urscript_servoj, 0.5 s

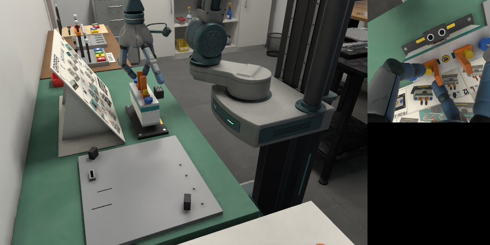R joints 51 -50 -17 133 1 64 -21, 399 -134 1011, 1 -1 -100, 94 33 1, 21, tips 0 -20 158, 120 0 141, 0 20 157, -119 0 142. Torso joints 591. Base. Camera 576 738 1359, -30 -79 -53, -93 36 -1
servoj([0.8898, -0.8776, -0.2931, 2.3126, 0.0116, 1.1126, -0.3599])
rq_move(221)
set_thumb([0.000, -0.020, 0.158])
set_index([0.120, 0.000, 0.141])
set_middle([0.000, 0.020, 0.157])
set_ring([-0.119, 0.000, 0.142])
set_torso([0.591])
set_base([0.000, 0.000, 0.0000])

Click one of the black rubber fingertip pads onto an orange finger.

servoj([0.8838, -0.8686, -0.3304, 2.2222, 0.0153, 1.2421, -0.3673])
set_index([0.124, 0.000, 0.138])
set_ring([-0.124, 0.000, 0.138])
set_base([0.000, 0.000, 0.0001])
